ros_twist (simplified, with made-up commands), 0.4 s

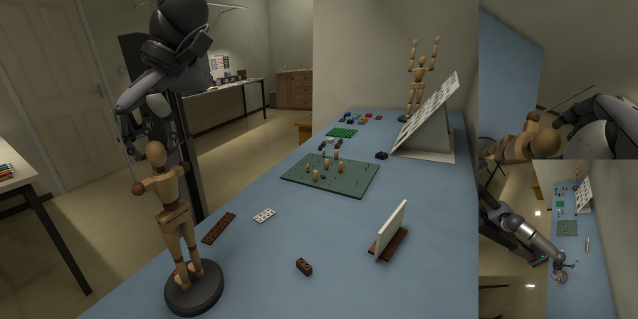R 228 -632 1036, 6 -1 -100, -86 -51 -5, 25, tips 13 13 104, 14 65 105, 6 38 58, -9 34 52. Base. Camera 432 -922 1143, -22 89 -40, 98 19 -12

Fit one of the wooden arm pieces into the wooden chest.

twist: {linear: {x: -0.004, y: 0.003, z: 0.029}, angular: {x: 0.00, y: 0.00, z: -0.02}}
gripper: {position: 0.023}
thumb: {thumb_x: 0.001, thumb_y: 0.004, thumb_z: 0.000}
index: {index_x: -0.003, index_y: 0.000, index_z: 0.000}
middle: {middle_x: 0.002, middle_y: -0.001, middle_z: 0.003}
ring: {ring_x: 0.000, ring_y: 0.000, ring_z: 0.002}
cmd_vel: {linear: {x: 0.000, y: 0.000}, angular: {z: 0.000}}
